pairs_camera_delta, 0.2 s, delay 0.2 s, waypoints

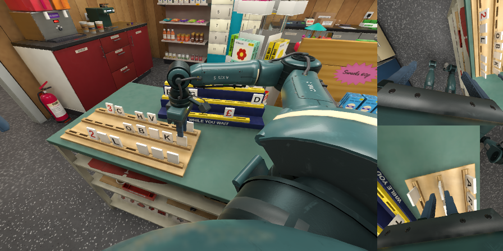R -24 20 537, 1 75 66, -33 63 -71, 22. L -363 24 220, 0 75 66, 73 -45 51, 110. Base. Head -43 41. Camera 470, 0 -75 -66

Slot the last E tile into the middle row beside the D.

R: position x=-3 y=+21 z=+15 rotation rx=+0.0 ry=-0.3 rz=+0.0 | base forward=+0 left=+0 turn_left=+0.0
